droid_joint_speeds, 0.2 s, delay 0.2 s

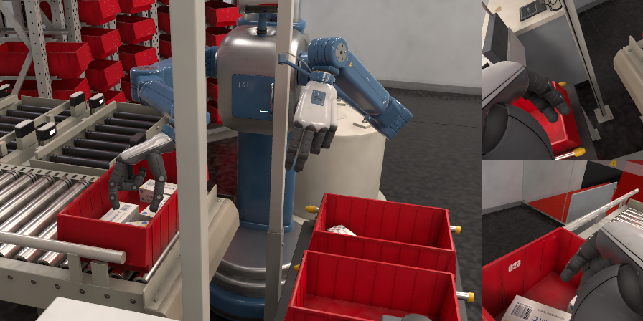R joints 94 7 -88 51 -139 90 -63, 1050 -100 246, 44 4 -90, 36 -92 14, 48, tips 22 19 177, 21 114 178, 9 61 105, -14 57 93, -30 56 82. L joints 82 37 -45 82 61 -99 43, 867 280 355, -9 -21 -97, -98 -14 12, 82, tips 21 -14 177, 34 -117 178, 9 -118 178, -14 -57 94, -30 -55 84. Torso joints 271. Camera 2142 467 926, -88 -23 -42, -26 97 1

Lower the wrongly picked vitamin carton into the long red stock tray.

[0.24, 0.03, 0.11, 0.04, 0.13, 0.22, -0.19, 0.65, 0.000, 0.000, 0.000, 0.000, 0.000, 0.000, 0.000, 0.000, 0.000, 0.000, 0.000, 0.000, 0.000, 0.000, 0.000, 0.01, 0.00, 0.00, 0.00, 0.00, -0.01, 0.00, 0.40, 0.000, 0.000, 0.000, 0.000, 0.000, 0.000, 0.000, 0.000, 0.000, 0.000, 0.000, 0.000, 0.000, 0.000, 0.000, -0.004]
